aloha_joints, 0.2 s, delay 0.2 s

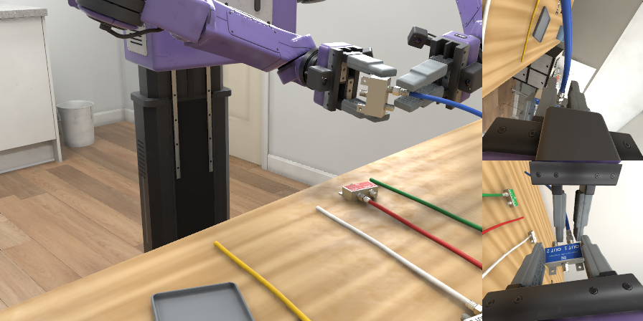R joints 91 18 67 114 -40 120 -19, 548 -1 190, 99 -3 -10, 10 0 100, 54. L joints 102 34 56 82 37 -49 0, 592 7 199, 10 -97 -21, 20 -19 96, 21. Torso joints 683. Camera 1106 -570 362, -81 49 -33, 52 85 -1
[1.788, 0.598, 0.973, 1.428, 0.651, -0.860, -0.007, 0.22, 1.593, 0.306, 1.177, 1.990, -0.703, 2.088, -0.336, 0.58, 0.683]

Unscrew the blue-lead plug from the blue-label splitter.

[1.475, 0.647, 1.235, 1.375, 0.833, -0.991, -0.368, 0.22, 1.250, 0.503, 1.783, 2.074, -0.195, 1.753, 0.121, 0.47, 0.684]
